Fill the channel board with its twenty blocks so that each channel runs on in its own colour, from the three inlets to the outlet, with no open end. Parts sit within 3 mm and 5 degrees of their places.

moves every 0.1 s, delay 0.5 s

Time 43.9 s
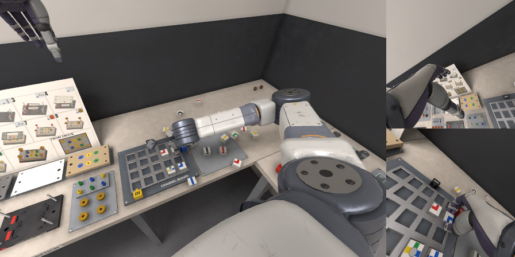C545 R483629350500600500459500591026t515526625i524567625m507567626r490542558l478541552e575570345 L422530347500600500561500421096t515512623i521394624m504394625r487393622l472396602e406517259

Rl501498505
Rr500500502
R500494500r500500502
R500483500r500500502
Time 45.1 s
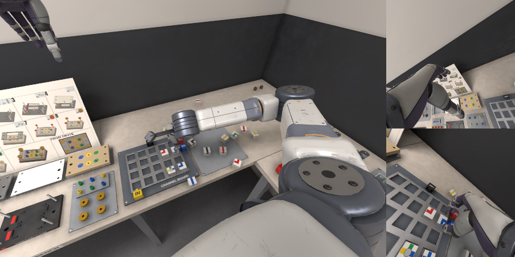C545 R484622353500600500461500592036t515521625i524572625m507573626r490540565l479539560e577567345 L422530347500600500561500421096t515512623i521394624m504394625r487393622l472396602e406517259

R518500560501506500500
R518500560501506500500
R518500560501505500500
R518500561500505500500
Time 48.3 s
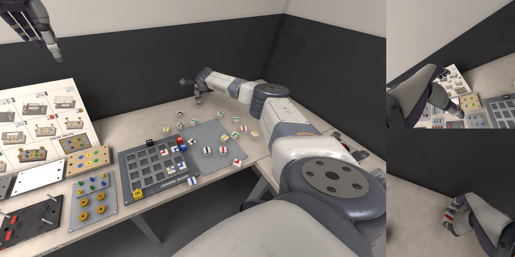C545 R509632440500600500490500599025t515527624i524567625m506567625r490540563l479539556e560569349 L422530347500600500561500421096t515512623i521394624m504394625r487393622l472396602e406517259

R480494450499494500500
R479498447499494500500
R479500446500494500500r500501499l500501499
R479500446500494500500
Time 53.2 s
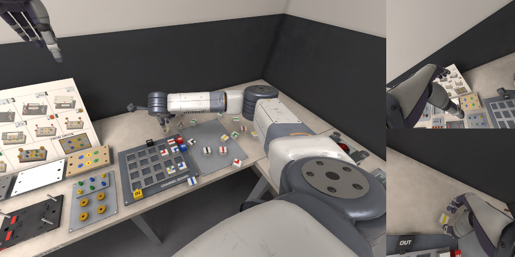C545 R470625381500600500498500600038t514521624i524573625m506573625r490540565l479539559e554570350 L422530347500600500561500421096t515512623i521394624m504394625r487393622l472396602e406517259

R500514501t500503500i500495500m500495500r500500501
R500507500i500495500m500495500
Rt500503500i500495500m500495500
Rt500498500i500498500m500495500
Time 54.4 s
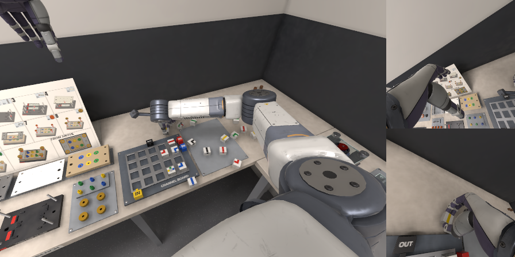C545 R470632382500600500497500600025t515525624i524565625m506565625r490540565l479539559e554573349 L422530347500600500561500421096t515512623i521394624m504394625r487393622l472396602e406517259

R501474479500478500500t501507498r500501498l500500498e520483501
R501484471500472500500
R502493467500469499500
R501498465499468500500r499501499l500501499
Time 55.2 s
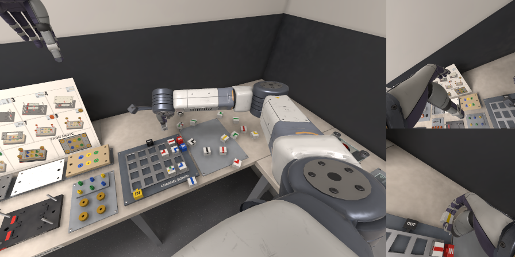C545 R470619375500600500473499596024t515526624i523565625m506565625r491541559l479540553e561566350 L422530347500600500561500421096t515512623i521394624m504394625r487393622l472396602e406517259

R502500464500469500500e515492496
R501500464499468500500
R501500464499468500500
R501500464499468500500
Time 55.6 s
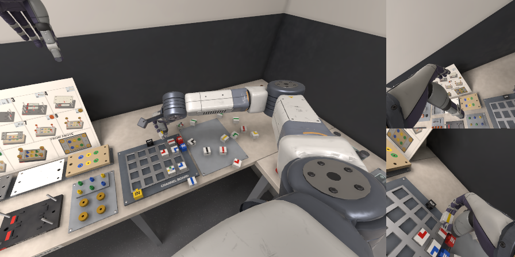C545 R471618361500600500436500577024t515526624i523565625m506565625r490541558l479541553e570565347 L422530347500600500561500421096t515512623i521394624m504394625r487393622l472396602e406517259

R501502464500469500500
R501504465500469501500
R501507465499469500500
R501508468499469500500
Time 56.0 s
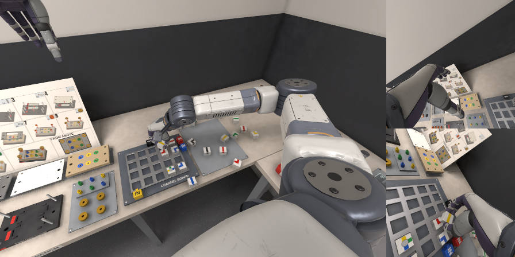C545 R471618347501600501410500544024t515526624i524565625m507565625r490542558l479541552e576563346 L422530347500600500561500421096t515512623i521394624m504394625r487393622l472396602e406517259

R501509474500471500500
R500508481500475500500
R500507488500483500500e492500503
R500504494500491500500
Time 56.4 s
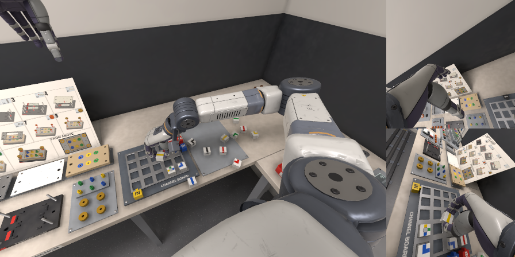C545 R472619333500600501400500504024t515526624i524565625m507565625r490542558l479541552e577562345 L422530347500600500561500421096t515512623i521394624m504394625r487393622l472396602e406517259

hold
hold
hold
R499508500
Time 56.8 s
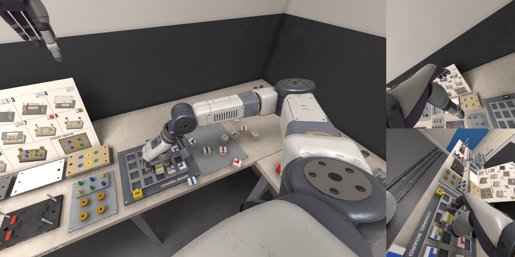C545 R472622323500600500406500466024t515526624i524565625m507565625r490542558l479541552e574563346 L422530347500600500561500421096t515512623i521394624m504394625r487393622l472396602e406517259

R499515500500501500500
R499518500
R500514500
R500508500
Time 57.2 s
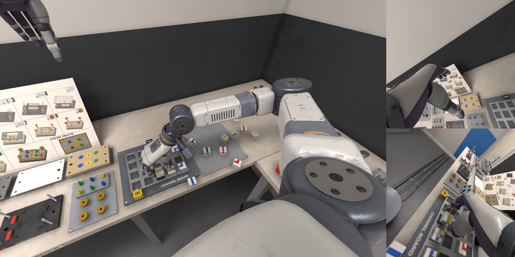C545 R472623321500600500409500459024t515526624i524565625m507565625r490542558l479541552e573563347 L422530347500600500561500421096t515512623i521394624m504394625r487393622l472396602e406517259

R500504500t501505499i500497499m500498499
Rt500502500i500499500m500499500
R500500500t500499500i500501500m500501500
Rt500497500i500503500m500503500
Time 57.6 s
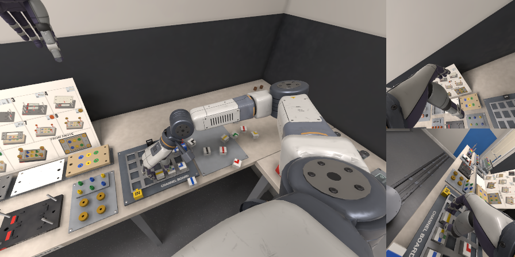C545 R472628321500600500409500459024t515526624i524565625m507565625r490542558l478541552e572565347 L422530347500600500561500421096t515512623i521394624m504394625r487393622l472396602e406517259

hold
hold
hold
hold
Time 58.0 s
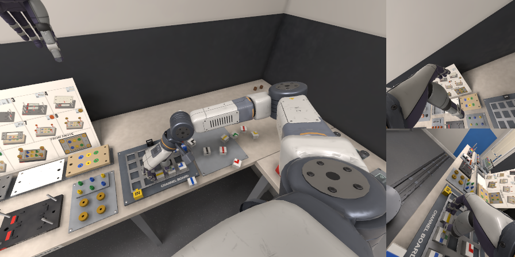C545 R472630321500600500409500459026t515525624i524565625m507565625r490542558l479541552e572566347 L422530347500600500561500421096t515512623i521394624m504394625r487393622l472396602e406517259

R501488500
R503477500t500494500i500505500m500505500r500500501l500500501
R512471498500501500500r500500503l501498503
R525476496500502500500t500498500r500499504
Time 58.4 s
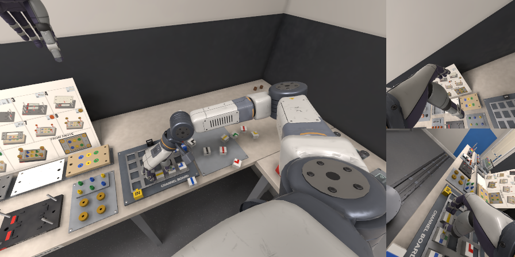C545 R472629321500600500409500459029t515524624i524568625m507568625r490542558l479541552e572566347 L422530347500600500561500421096t515512623i521394624m504394625r487393622l472396602e406517259

R540486493500503500500r500500504l500499504
R551497491500503500500r500501503l500500503
R553506490499503500500r500500502l500500503
R548512491499503500500r500500502
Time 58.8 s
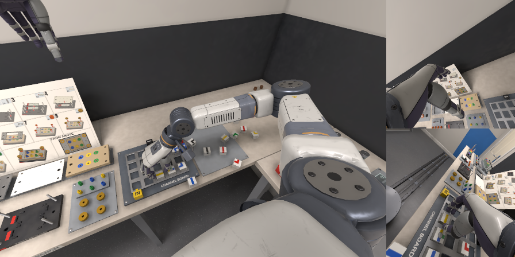C545 R472624321500600500409500460035t515520624i524570625m507571625r490542558l478541553e573564347 L422530347500600500561500421096t515512623i521394624m504394625r487393622l472396602e406517259

R537514493l500500502
R526514495500502499500r500499501
R514509498r500499501
hold
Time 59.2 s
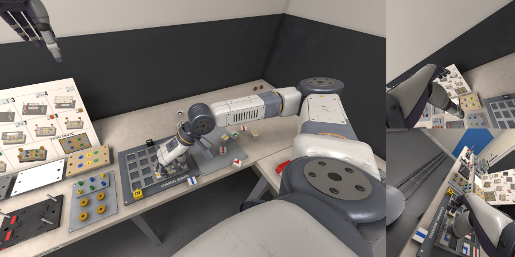C545 R488620319500600501407500463038t515520624i524573625m507573625r490542563l479539557e587559341 L422530347500600500561500421096t515512623i521394624m504394625r487393622l472396602e406517259

Rr500499501
hold
hold
R500510500t500502500i499499500m500499500
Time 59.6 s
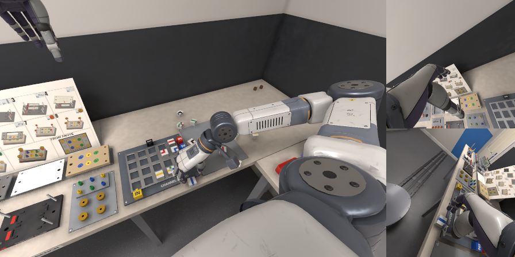C545 R501624316500600500406500466038t515520624i524573625m507573625r490541565l478539560e602556331 L422530347500600500561500421096t515512623i521394624m504394625r487393622l472396602e406517259

R500519500t500506500i499497500m500497500r500500498l501500498
R500521500t500504500i500495500m500495500r500500501l501500500
R500514500t500504500i500495500m500495500r500500501
R500507500t500503500i500495500m500495500l500500501
Ri500495500m500495500
Rt500498500i500495500m500495500
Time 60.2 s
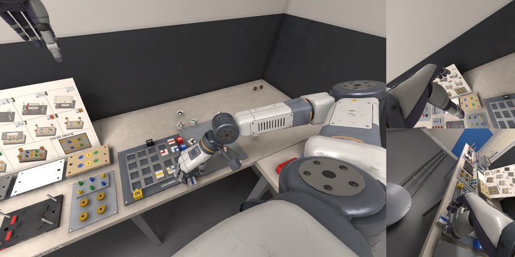C545 R502626316500600500406500466038t515520624i524573625m507573625r490540566l478539560e603556330 L422530347500600500561500421096t515512623i521394624m504394625r487393622l472396602e406517259

Rt500502500i500499500m500499500
Rt500508499i499499499m499499499r500500497l500500498
Rl501500497
Rt500509498i500497499m500497499r500500497
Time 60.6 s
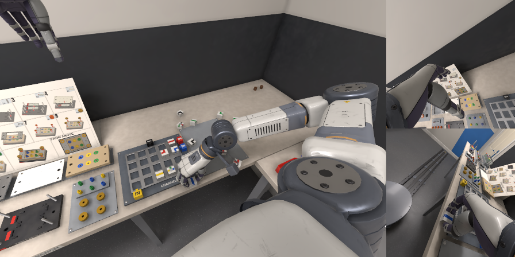C545 R502632316500600500406500466027t515525624i524567625m507567625r490540566l479539560e601558331 L422530347500600500561500421096t515512623i521394624m504394625r487393622l472396602e406517259

R500493500i500495499m500496499r500500497l501500497
R500479500t501507499r500500497
R497468505500499500500r500500497l500500498
R492467514500498500500r500500497l500501498
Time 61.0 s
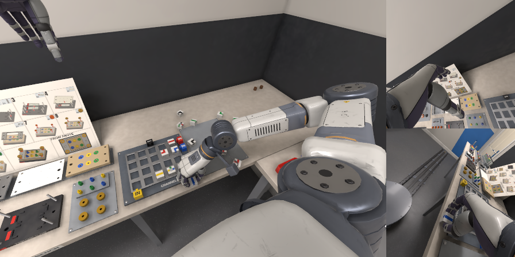C545 R502632316500600500406500466025t515525624i524565625m507565625r490540566l479539559e601558331 L422530347500600500561500421096t515512623i521394624m504394625r487393622l472396602e406517259

R484475526500497500500
R477487538500497500500e479502518
R475498543500497500500r499501499l500501499e473502521
R475506543500497500500e473505520
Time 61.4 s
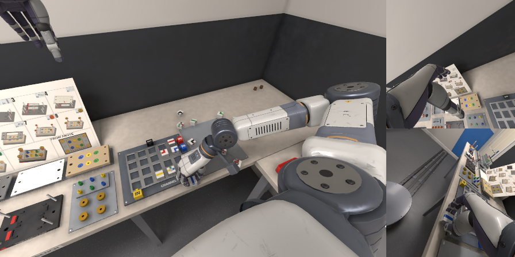C545 R502629316500600500406500466024t515526624i524565625m506566625r490540561l479539556e602557330 L422530347500600500561500421096t515512623i521394624m504394625r487393622l472396602e406517259

R480509535500497500500
R485510525i499497499r500502499l500501499
R491508516500498500500
hold
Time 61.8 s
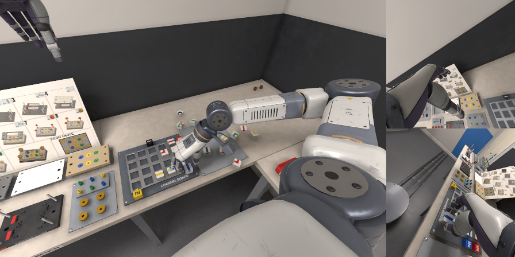C545 R497619325500600500407500463024t515526625i524565625m506565625r491540559l479540554e598556334 L422530347500600500561500421096t515512623i521394624m504394625r487393622l472396602e405517259

R499502503
hold
hold
R500508499
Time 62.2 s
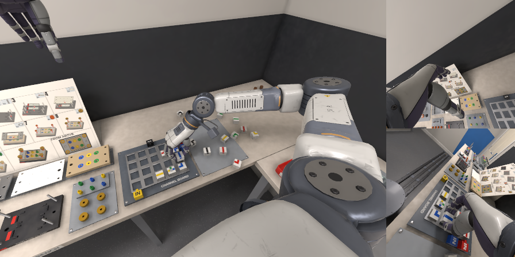C545 R489622338500600500408500460024t515526625i524565625m506565625r490541558l478541553e589559340 L422530347500600500561500421096t515512623i521394624m504394625r487393622l472396602e406517259

R500515499
R500517499
R500513500
R500508500
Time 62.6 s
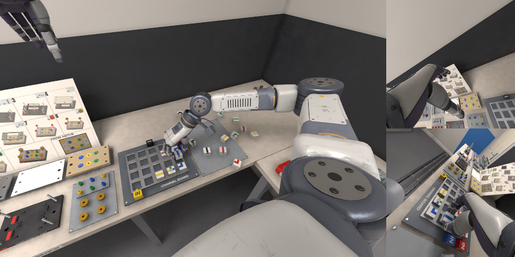C545 R488623340500600500409500459024t515526625i523565625m506565625r490542557l478542552e587559341 L422530347500600500561500421096t515512623i521394624m504394625r487393622l472396602e405517259

R500504500t500506499m500497499
Rt500502500i500499500m500499500
Rt500499500i500501500m500501500
R500499500t500497500i500503500m500503500
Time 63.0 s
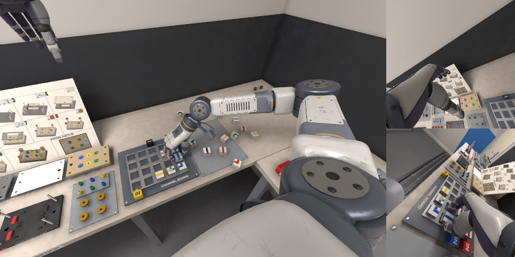C545 R488628340500600500409500459024t515526625i523565625m506565625r490542557l478542552e587561341 L422530347500600500561500421096t515512623i521394624m504394625r487393622l472396602e405517259

Rt500497500i500503500m500503500
hold
Rm500502500r500500502l500498502
R500500500t500501500i500501500r500500504l500499503
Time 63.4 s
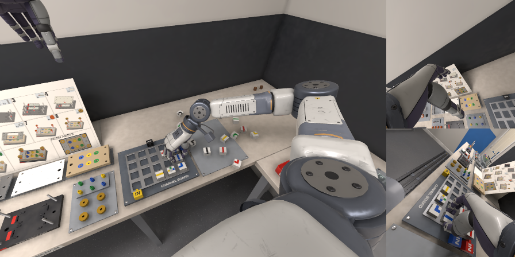C545 R488630340500600500409500459025t515525625i523566625m506566626r490542557l478542552e586562341 L422530347500600500561500421096t515512623i521394624m504394625r487393622l472396602e405517259

R500494500r500499503l501498505
R500483500r500499502
R506475503500498501500t500497500i500504500m500504500r500500502l501499504
R516474508500496502500r500500502l500500502
R530481515500493503500r500500502l500500502
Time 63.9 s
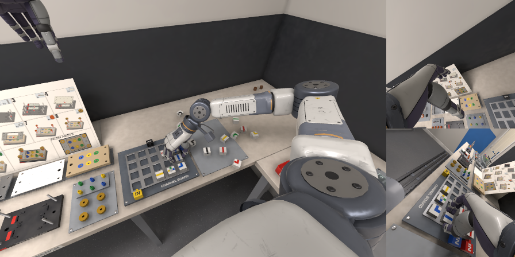C545 R488629340500600500409500459032t515522625i523569625m506569626r490542558l478541552e586562341 L422530347500600500561500421096t515512623i521394624m504394625r487393622l472396602e405517259

R541490521500492503500r500500502
R549498525500491503500
R552500527500491504500r500500502
R553500527500490504500r500499501
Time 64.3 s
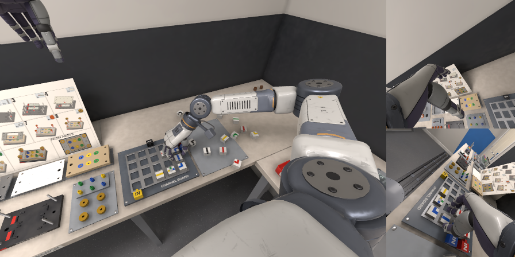C545 R488624340500600500409500458033t515523625i523570625m506571626r490541562l479539557e588560340 L422530347500600500561500421096t515512623i521394624m504394625r487393622l472396602e406517259

R552500527499490504500r500499501
R551501527499490504500r500499501
R551501527499491504500
R552501527500491503500
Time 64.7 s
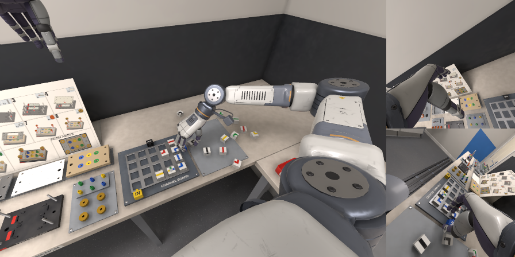C545 R502619348496600500414496449038t515520625i523573625m506574626r490542564l479539559e597557334 L422530347500600500561500421096t515512623i521394624m504394625r487393622l472396602e405517259

R552502527500491503500
R549505526499490503500
R545510523499490503500
R538514520499491503500
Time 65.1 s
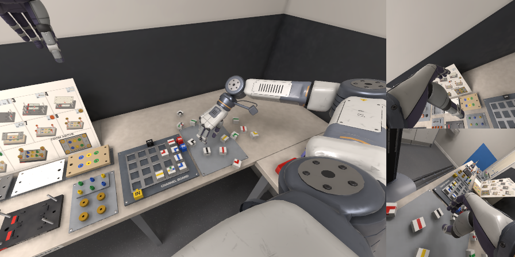C545 R522619358490599498421491439038t515520625i523573625m506574626r490541566l479539559e605554328 L422530347500600500561500421096t515512623i521394624m504394625r487393622l472396602e405517259

R528516515499493502500
R517513509499495501500
R507507504
hold
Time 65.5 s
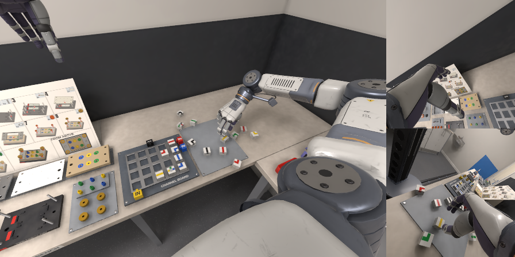C545 R541620368485599496430486430038t515520625i523573625m506574626r490540566l479539559e606553327 L422530347500600500561500421096t515512623i521394624m504394625r487393622l472396602e405517259

hold
hold
R498507499t500502500m500499500
R496514498499501499500t500507499i500498500m500497499r500500499l500500499
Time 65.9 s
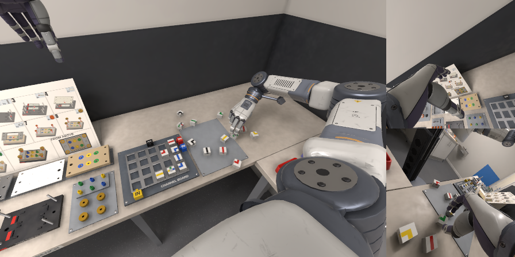C545 R553625374482598493438483424038t515520625i523573625m506574626r490540566l479539559e603556330 L422530347500600500561500421096t515512623i521394624m504394625r487393622l472396602e405517259

R496516498t500506500i500495500m500495500r499500500l501500500
R497512499t500505500m500495500r499500500
R499507499t500504500i500495500m500496500r500500501l500500501
Rt500505500i500495500m500495500
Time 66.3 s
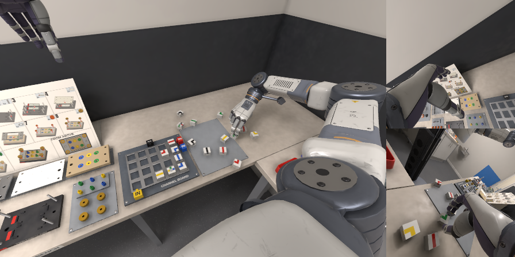C545 R553626375482598493438483423038t515520625i523573625m506574626r490540566l479539559e603556330 L422530347500600500561500421096t515512623i521394624m504394625r487393622l472396602e405517259

Rt500500499i500495500m500499500
Rt500504499i500499500m500499500r500500499l500500499
Rt501509498i500498499m500498499r500500497l501500497
hold
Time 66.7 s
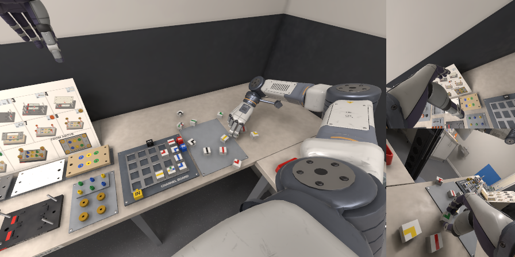C545 R552631374483598492437483424028t515526625i523569625m506569625r490540566l479539559e601558331 L422530347500600500561500421096t515512623i521394624m504394625r487393622l472396602e406517259

Ri500497499m500496499r500500497l501501497
R500493500i499496499r500500497l501500497
R500479500r500500497l500500498
R494468497501501500500r500500497l500500498
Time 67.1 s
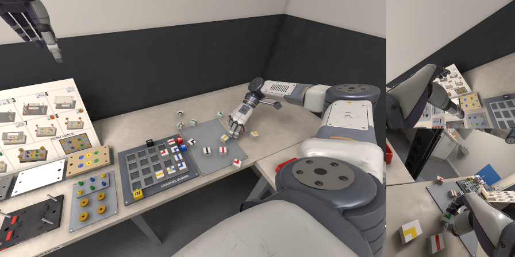C545 R552631374483598492437483424026t515526624i524566626m506567626r490540566l478539560e601558331 L422530347500600500561500421096t515512623i521394624m504394625r487393622l472396602e405517259

R484466492501504499500
R471476485501506498500
R459487480501507497500r500501498l500501498
R452496476501508497500
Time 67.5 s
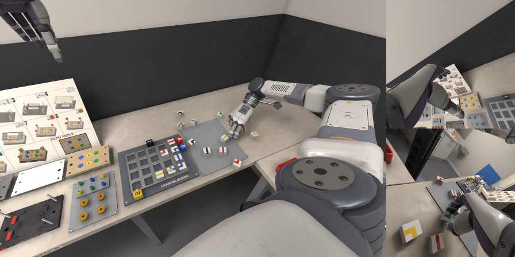C545 R552631374483598492437483424024t515528624i524567625m506567626r490540562l479540556e601558331 L422530347500600500561500421096t515512623i521394624m504394625r487393622l472396602e405517259

R449500475501508497500
R449500474501508497500m500496498r500501499
R449500474501508497500
R449500474500508498500
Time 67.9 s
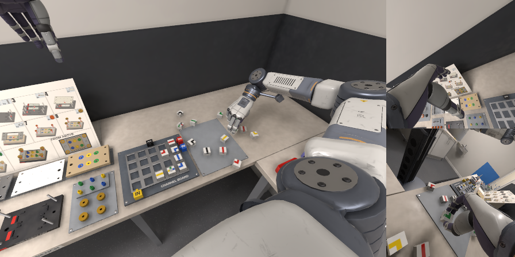C545 R547620371484598494434485426024t515528625i523567625m506567626r490540560l479540554e605554328 L422530347500600500561500421096t515512623i521394624m504394625r487393622l472396602e405517259

R449500474500508498500
R449499474501508497500e484506514
R449499474501508497500
R449500474500508497500
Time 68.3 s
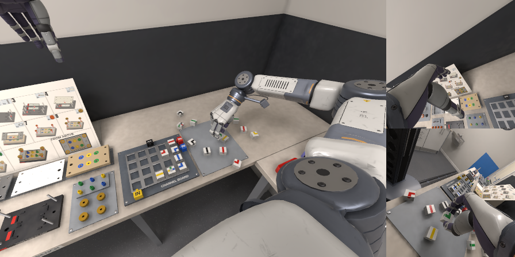C545 R528619362488599497426489433024t515528625i523567625m506567626r490541558l478541552e605554328 L422530347500600500561500421096t515512623i521394624m504394625r487393622l472396602e406517259

R450502475500509497500
R452504476500509497500
R455507477500508497500
R462510481500507498500e471509515
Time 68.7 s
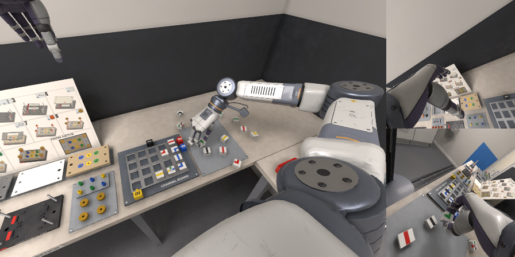C545 R509619352492600499419493442024t515528625i523567625m507567625r490542558l478541552e600557332 L422530347500600500561500421096t515512623i521394624m504394625r487393622l472396602e405517259

R471510485500506498500e477507511
R483508491500505499500e484502507
Re493501503
hold
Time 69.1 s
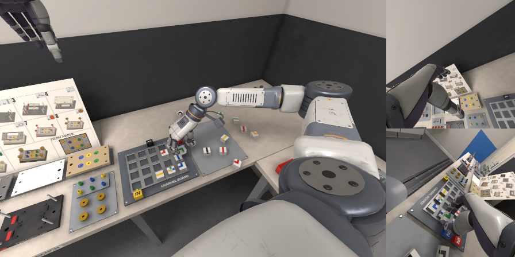C545 R490619342497600500413497451024t515528625i523567625m507567625r490542558l478541552e589561339 L422530347500600500561500421096t515512623i521394624m504394625r487393622l472396602e405517259

hold
hold
R501508501
R502515501
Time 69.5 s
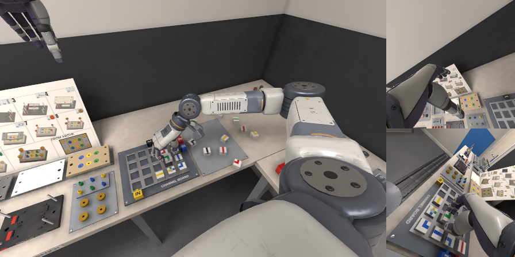C545 R478623336500600500409500458024t515528625i523567625m507567625r490542558l478541552e580564344 L422530347500600500561500421096t515512623i521394624m504394625r487393622l472396602e406517259

R502518500
R501513500
R500508500
R500504500t500506498i500497499m500497499r500501500
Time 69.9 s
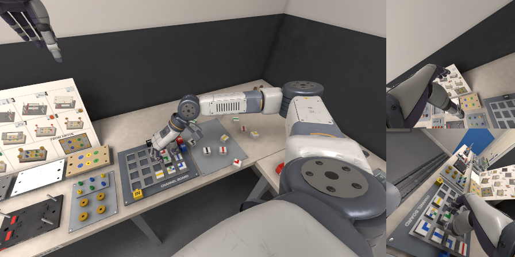C545 R478623336500600500409500459024t515528625i523567625m507567625r490542558l478541552e579564344 L422530347500600500561500421096t515512623i521394624m504394625r487393622l472396602e405517259

Rt500502500i500499500m500499500r500501500
R500500500t500499500i500501500m500501500r500499500
Rt500497500i500503500m500503500r500499500
Ri500503500
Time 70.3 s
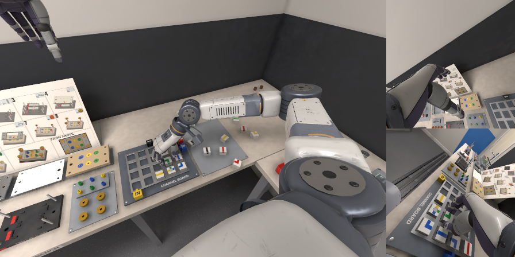C545 R478628336500600500409499459024t515528625i523567625m507567625r490542558l478541552e579566344 L422530347500600500561500421096t515512623i521394624m504394625r487393622l472396602e406517259

hold
Rt500497500i499500500m500499500
Ri500499500m500499500
R500494500t500496501
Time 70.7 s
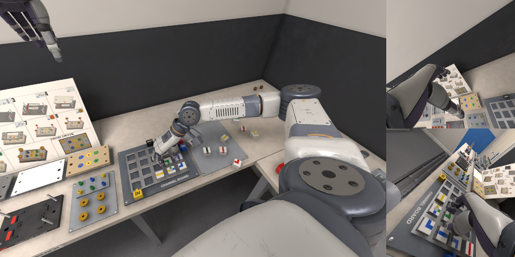C545 R478629336500600500409499459026t515527625i524568625m507568625r490542558l478541552e579566344 L422530347500600500561500421096t515512623i521394624m504394625r487393622l472396602e406517259

R500483500
R505475505500501500500t500493500i500503500m500504500r500500502l500500502
R515474512500503500500t500496500r500500504l500499503
R527481522500505500500i500503500r500499503
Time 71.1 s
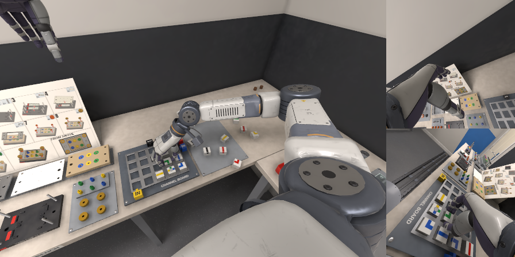C545 R478629336500600500409500459029t515527624i523571625m507570625r490541558l478541552e579566344 L422530347500600500561500421096t515512623i521394624m504394625r487393622l472396602e406517259

R538490530500507500500l501498503
R546498536500508500500t500501500r500500502l501499503
R549500539500508500500r500500502
R548500539500508500500l500500502
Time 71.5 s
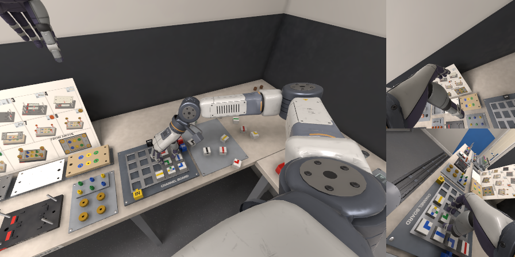C545 R478624336500600500409499459033t515522625i524570625m507570625r490541558l478541553e580564344 L422530347500600500561500421096t515512623i521394624m504394625r487393622l472396602e406517259

R548500539500508499500r499500502
R548500539500508499500l500500502
R548500539500507499500r500500502
R548500539500507500500r500500502
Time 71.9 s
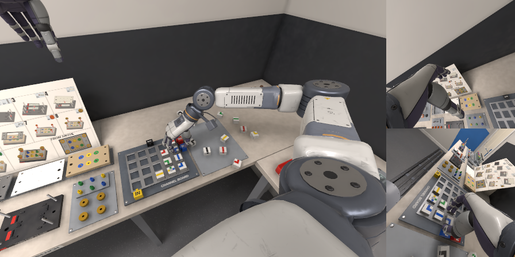C545 R491619347499600500406500467039t515520625i523573625m507573625r491540562l479539557e592560338 L422530347500600500561500421096t515512623i521394624m504394625r487393622l472396602e406517259

R548501539500508500500
R548501539500508500500
R548500539500508499500
R548500538500508499500
